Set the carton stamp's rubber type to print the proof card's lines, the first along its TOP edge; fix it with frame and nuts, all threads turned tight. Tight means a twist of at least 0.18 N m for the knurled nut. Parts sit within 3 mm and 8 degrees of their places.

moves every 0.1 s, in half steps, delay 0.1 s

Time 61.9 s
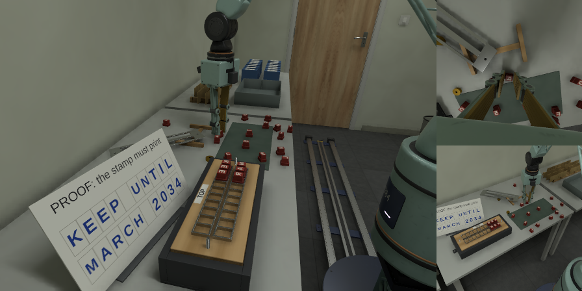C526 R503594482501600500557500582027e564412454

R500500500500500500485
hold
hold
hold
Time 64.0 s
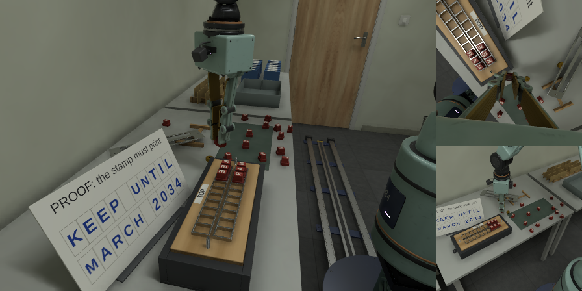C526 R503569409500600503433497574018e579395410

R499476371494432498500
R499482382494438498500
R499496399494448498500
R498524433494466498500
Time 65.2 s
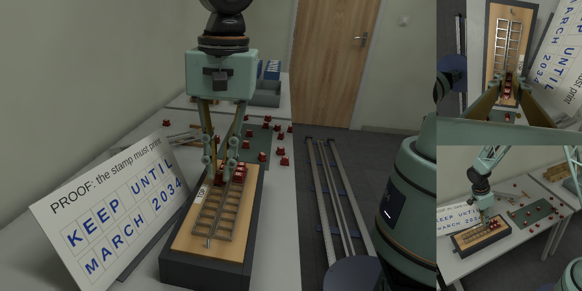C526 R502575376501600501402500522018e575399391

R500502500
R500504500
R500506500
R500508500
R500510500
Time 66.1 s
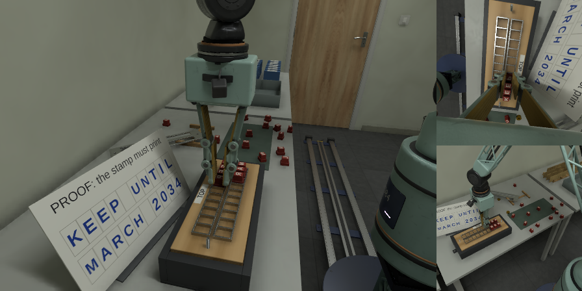C526 R502577376501600501402500522018e573400391

hold
R500500500500500500510
R500500500500500500506
hold
hold
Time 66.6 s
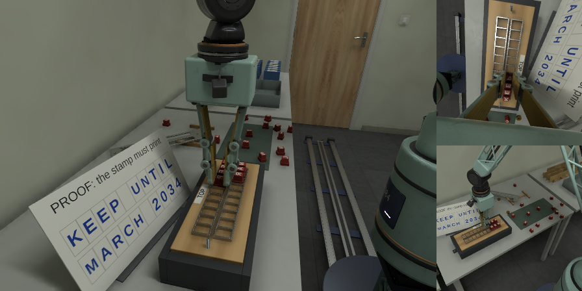C526 R502577376501600501402500522027e573400391

hold
hold
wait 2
R500486500
R500472504500502500500
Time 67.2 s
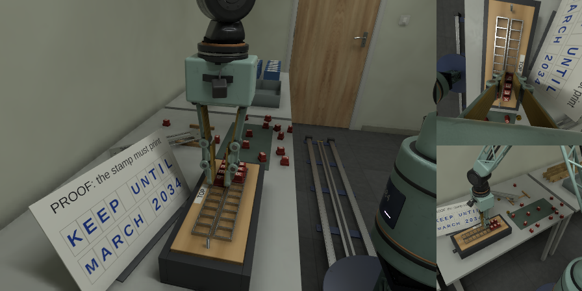C526 R502577376501600501402500522024e573400391

R504458527500512500500
R507458554500526500500
R513478589500544500500
R516504614500558500503
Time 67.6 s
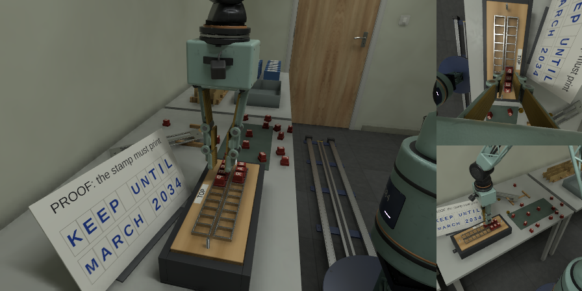C526 R503569381500600501405500531024e579396395

R515518626500562500500
R517516627500562500500
R519518628503564499500
R516518624504562500500
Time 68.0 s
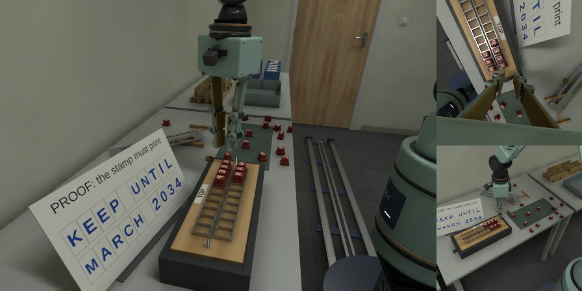C526 R507571407500600498428501569027e580394409

R517522612505556498500
R514528596505548498500
R508542563504532500500
R505552530506514500500
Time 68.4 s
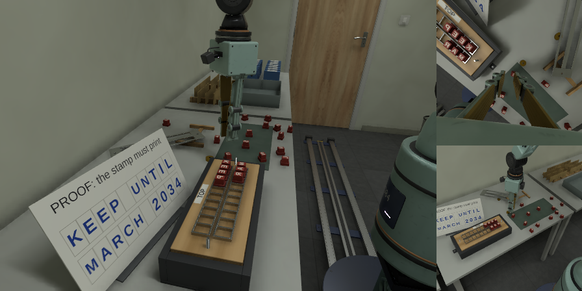C526 R510576431500600498463502593027e578396422

R501548509507504498500
R502532501
R501518498
R501508498
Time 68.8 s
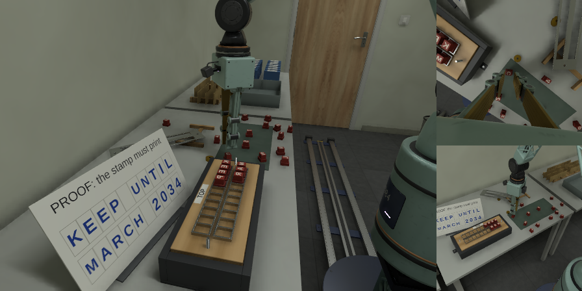C526 R510585435501600499470501595027e571400425

R500504500
hold
hold
hold
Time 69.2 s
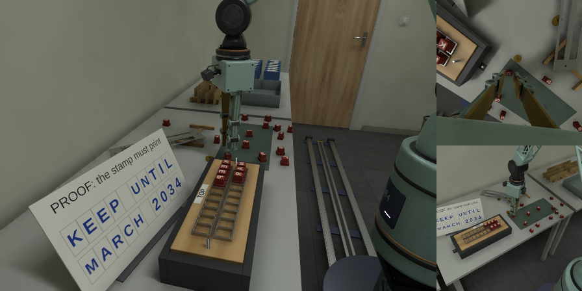C526 R510586435501600500469500595027e571401425

R501516498
R501530496
R501534498
R501524498
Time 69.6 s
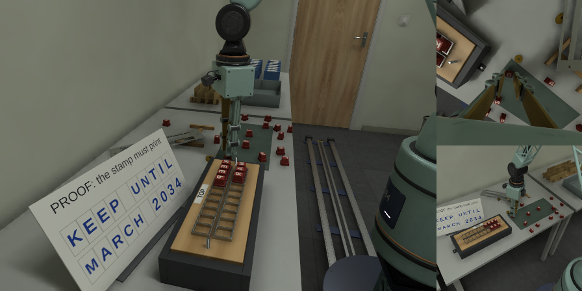C526 R511591435501600500469500595027e568403425

R500512500499500502500
hold
R502500501
R500502500500500500485
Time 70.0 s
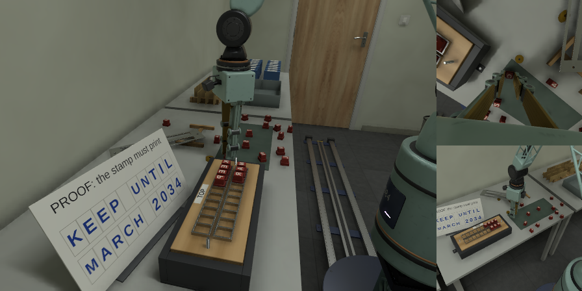C526 R511593435500600500469500595027e566404426

hold
hold
hold
hold
hold
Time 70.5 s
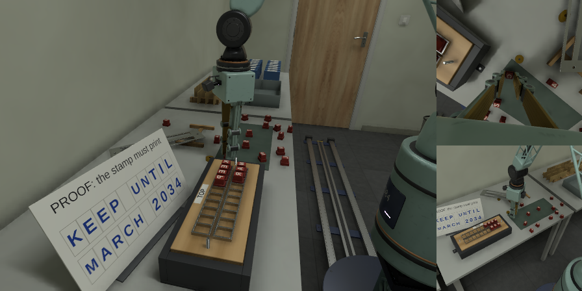C526 R511593435500600500469500595025e565405426

hold
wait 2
R500500500500500500490
hold
hold
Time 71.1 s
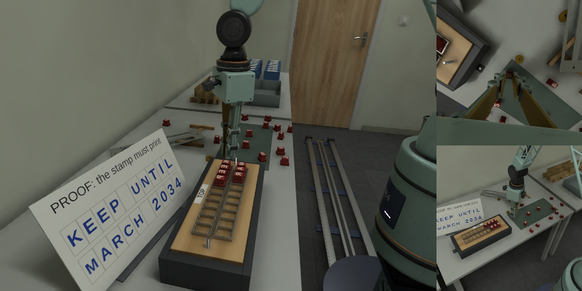C526 R511593435500600500469500595018e565405426

hold
hold
R500484500
R500466500500502500500
R500436496500504500500
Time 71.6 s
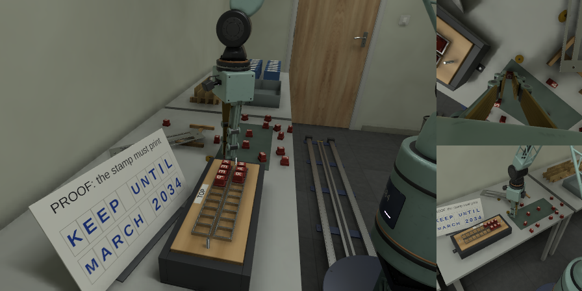C526 R511592435500600500469500595018e566404425

R498416489500510500500
R502418467499532497500
R500440444499554497500
R501460432499566497500
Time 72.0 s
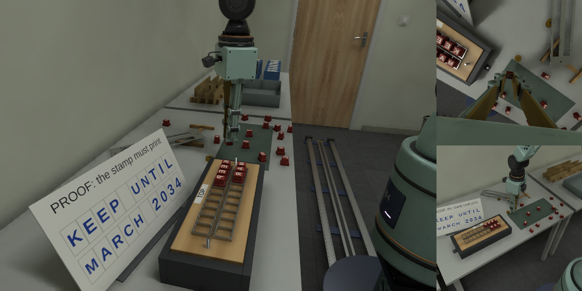C526 R511576432499600500481500598018e579396422

R502476430498566499500
R501488432498566499500
R500490429496568499500
R502488430496568500500
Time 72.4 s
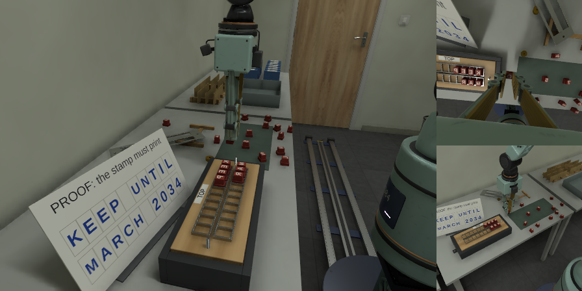C526 R511570417500600502531499595018e584393413

R501490432496566500500
R501490432496566500500
R500490429496568499500
R502490430496566499500
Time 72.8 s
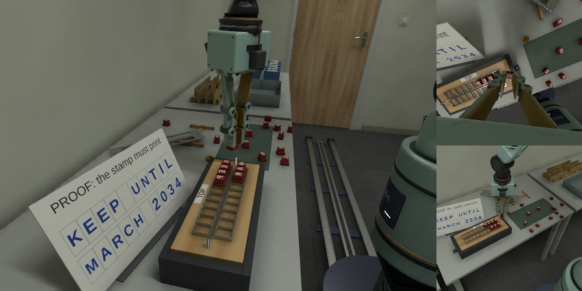C526 R511568402500600501573500568018e586391406

R501490432497566501500
R501490432497566501500
R501492432496568500500
R502500430496568499500
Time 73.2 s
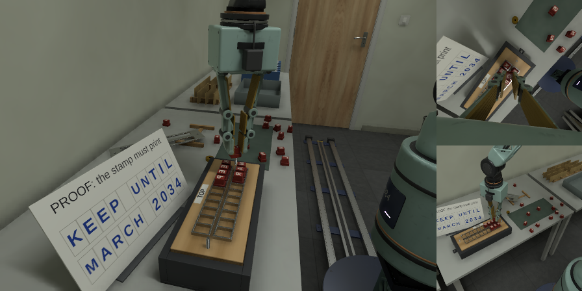C526 R511565387499600501597500523018e588391398

R502510434496562499500
R500532457496540499500
R500546483496516500500
R499542497
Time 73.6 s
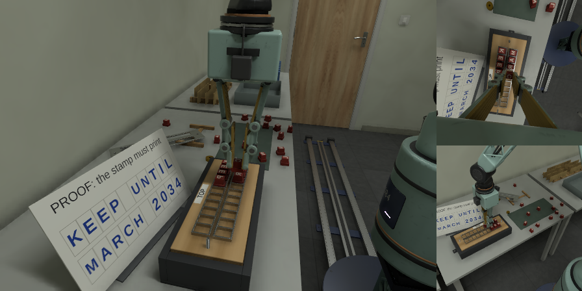C526 R512567374500600501598500480018e585393391

R500528500497502501500
R499514502
R502508501
hold
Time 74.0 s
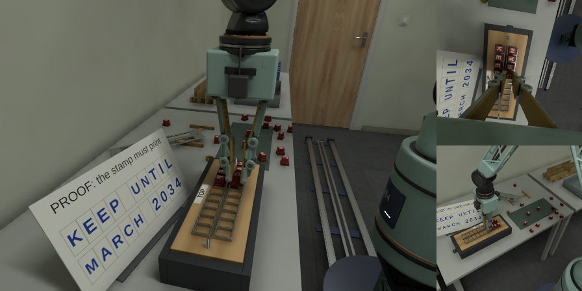C526 R511574373500600499597500478018e581396391

hold
hold
R498502499
R498504499
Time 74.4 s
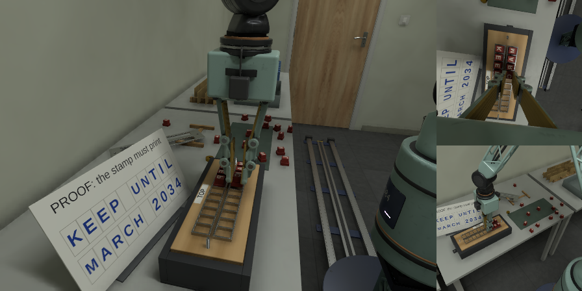C526 R512575373500600499597500478018e580396391

R500506500
R502508501
R500510500
R500510500
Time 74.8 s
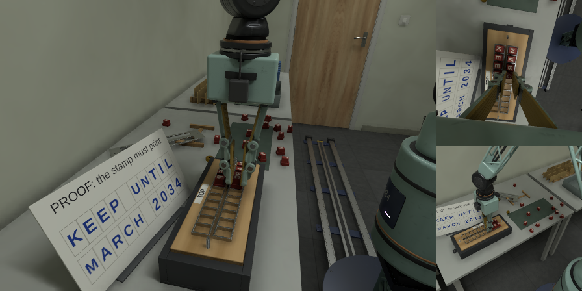C526 R512576373500600499598500478018e579396391

R500510500
hold
hold
hold
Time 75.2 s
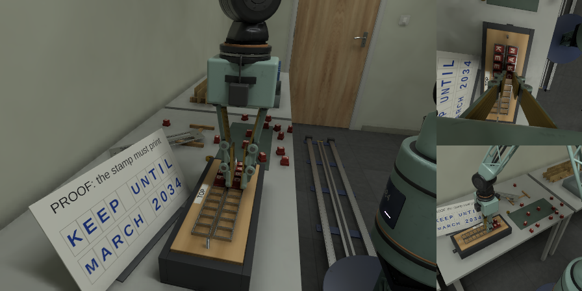C526 R512578373500600499598500478018e578397390

R500500500500500500510
R500500500500500500506
hold
hold
hold
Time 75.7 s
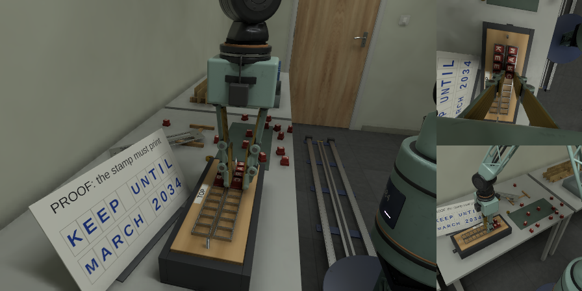C526 R512577373500600499598500478026e578397390

hold
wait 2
R500484500
R500468504
R509458531500502500500
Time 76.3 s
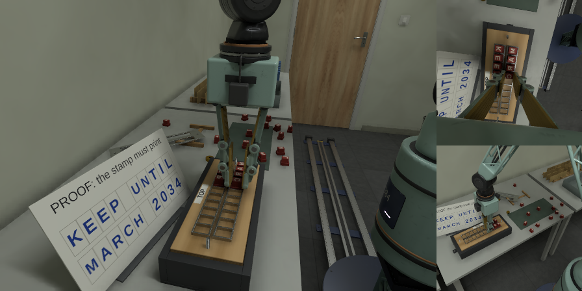C526 R512576373500600499598500478024e579396390

R517460562500506500500
R527478596500508500500
R533500618500510500500
R538514629501512498500
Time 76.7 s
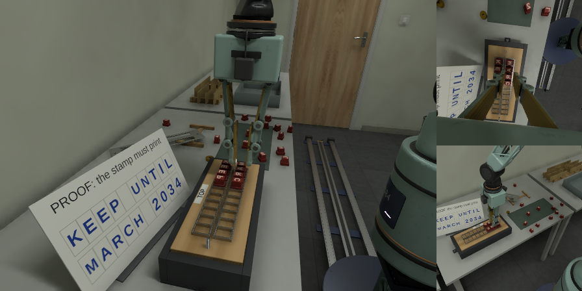C526 R515568386499600499597500474024e587391398

R540512629503514499500
R537512630505512498500
R535514630505512498500
R538514629507512498500
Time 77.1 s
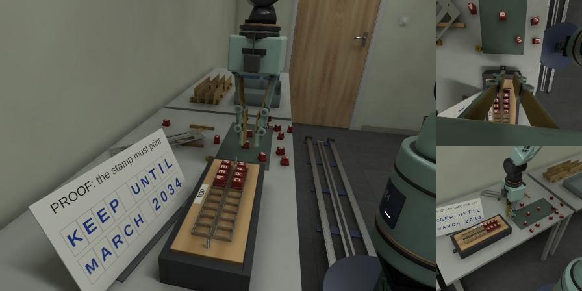C526 R523571414499600497594500466024e590389413

R538514629507512498500
R538512629507512498500
R537514630508514497500
R540514629508514497500
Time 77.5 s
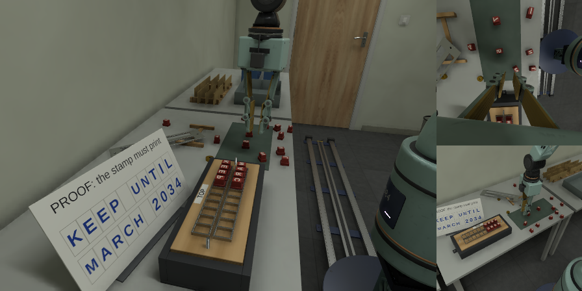C526 R531574441499600497591500458024e593389428

R539514631507512498500
R537514630507512498500
R537512630508512497503
R537514630508512497500
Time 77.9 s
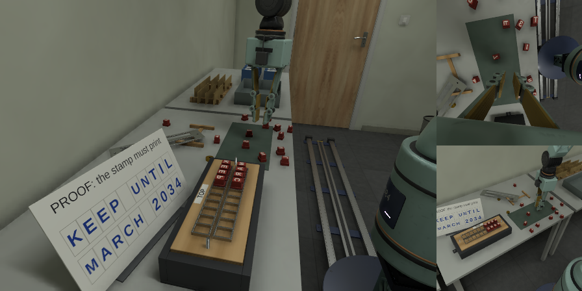C526 R539576469498600497586500449024e595391443

R539514631508512497500
R539514631507512498500
R537514630505512498500
R536512623506512496500
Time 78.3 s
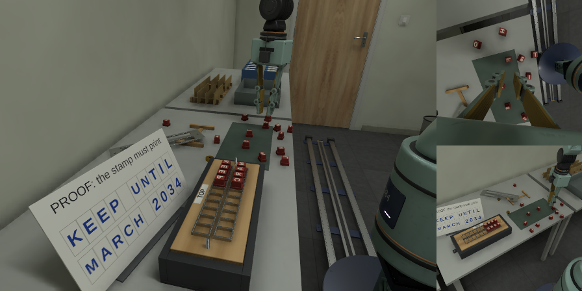C526 R547579497499600497581499442027e597395460

R532514616508512497500
R528516594508510497500
R521520573507506498500
R510524540
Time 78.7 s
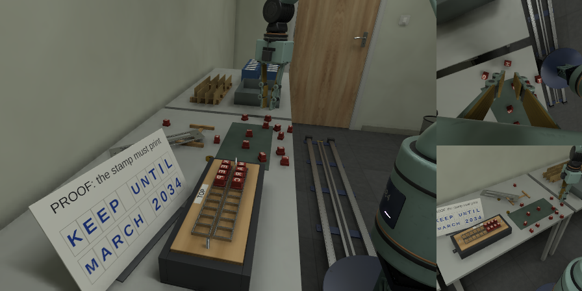C526 R554582521499600497576499435027e600400474

R504526517505502498500
R499520502
R500512500
hold
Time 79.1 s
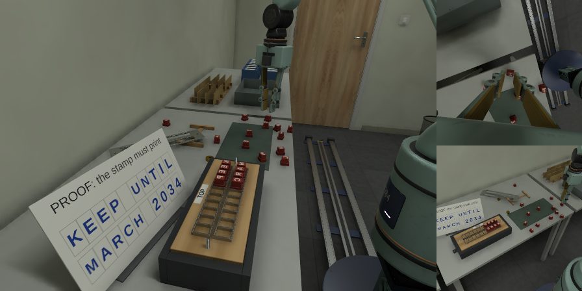C526 R556587527500600498575499434027e598403480

hold
hold
R501516496
R502532494
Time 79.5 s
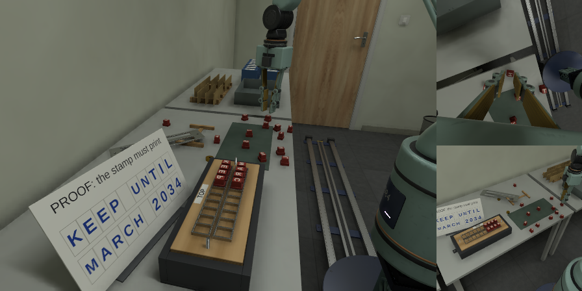C526 R556587527500600500575500434027e598403479

R501534496
R501524498
R501514498
hold
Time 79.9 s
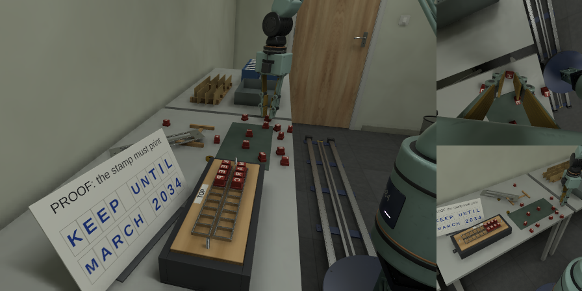C526 R556593526500600499575499434027e595406482

hold
R499498502502500501485
hold
R500500500500500500500
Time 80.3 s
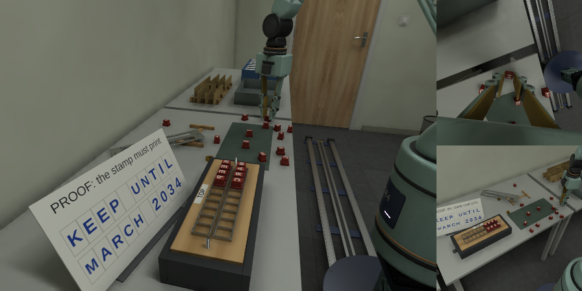C526 R556594526500600500575500434027e594406483

hold
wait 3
R500500500500500500490
hold
hold
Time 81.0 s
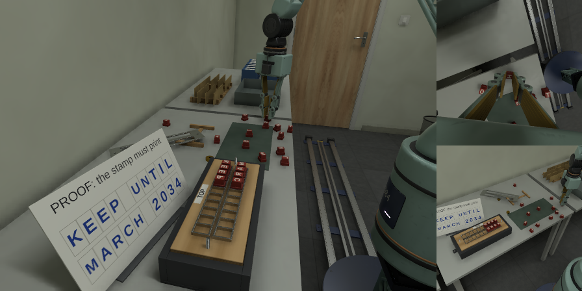C526 R556594526500600500575500434018e594406482

hold
hold
R500488500
R500472500
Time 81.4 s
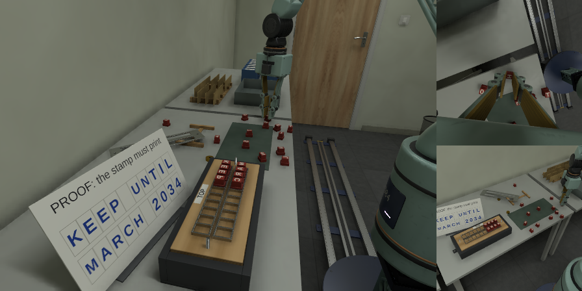C526 R556594526500600500575500434018e594406482

R500458500
R500454500
R500462500
R500476500
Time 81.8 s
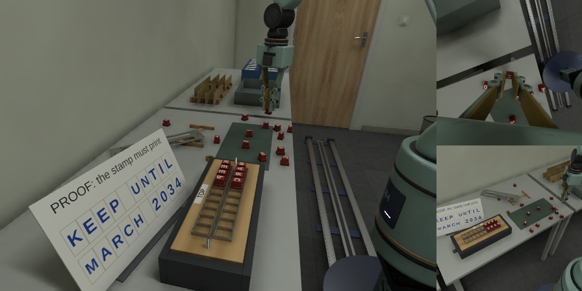C526 R556585526500600501575501434018e599402478

R500492500
hold
hold
B500501500
B500508500
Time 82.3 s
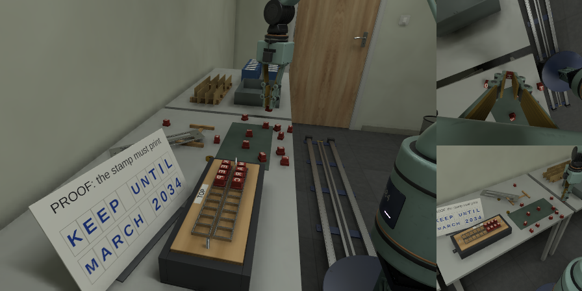C526 R556583526500600500575500434018e600400476

B500521500
B500536500
B500547500
B500552500
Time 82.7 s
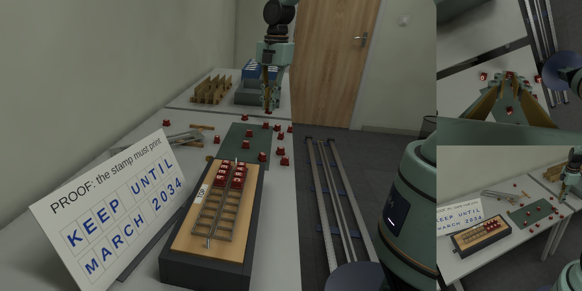C526 R554583515500600499575499434018e598401469

B500552501
B500547501
B500537500
B500523500
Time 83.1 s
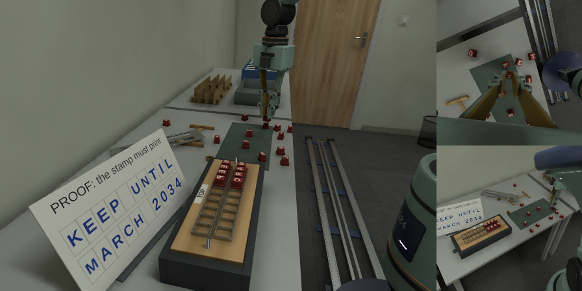C526 R549583494500600501575500434018e593400446

B500509500
hold
hold
hold
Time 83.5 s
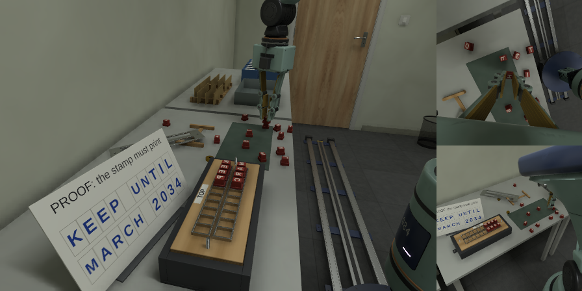C526 R548583490500600500575500434018e592400440

hold
R499500497
R495498485500498500500
R491494469500496500500
